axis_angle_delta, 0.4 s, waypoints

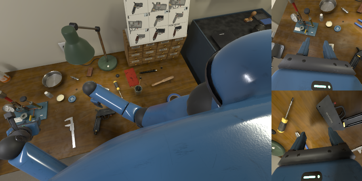R 482 8 80, 7 -9 -99, -70 70 -11, 76. L 460 350 251, 69 12 -72, -13 -95 -28, 47. Base. Head -29 63. Camera 86 -31 872, 40 -22 -89, -48 -88 0

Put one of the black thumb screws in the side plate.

right position: 4.7 -3.1 1.6; rotation: 0.57 -0.23 -0.78 38.2; gripper: 5.4
left position: 0.0 0.0 0.0
base: 0.0 0.0 0.0
head: 0.1 0.0
